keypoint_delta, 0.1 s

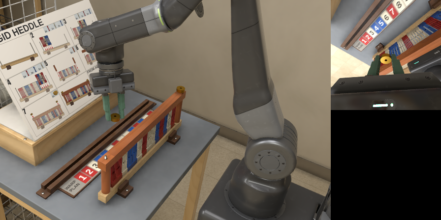R -83 615 827, 12 96 -25, 93 -1 38, 27. Base. Camera 801, 5 58 81, 100 -9 0

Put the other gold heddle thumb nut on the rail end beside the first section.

R493494447533499507482500491 B500500500
